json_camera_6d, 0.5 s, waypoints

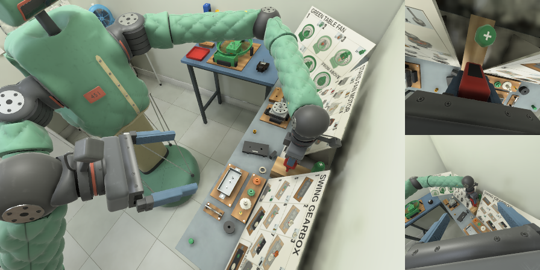R -45 46 350, 88 -10 46, 38 72 -57, 110. L 320 78 678, 17 55 82, -54 75 -39, 42. Camera 824, -18 -55 -81
{"right": {"position": [-0.045, 0.046, 0.350], "rotation": [0.275, -0.682, -0.678, 0.385, 0.724, -0.572], "gripper": 0.110}, "left": {"position": [0.320, 0.078, 0.678], "rotation": [0.825, 0.373, -0.426, -0.538, 0.748, -0.388], "gripper": 0.042}}

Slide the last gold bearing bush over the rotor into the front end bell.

{"right": {"position": [-0.049, 0.043, 0.350], "rotation": [0.272, -0.684, -0.677, 0.384, 0.722, -0.576], "gripper": 0.110}, "left": {"position": [0.317, 0.077, 0.680], "rotation": [0.823, 0.367, -0.434, -0.539, 0.748, -0.388], "gripper": 0.060}}
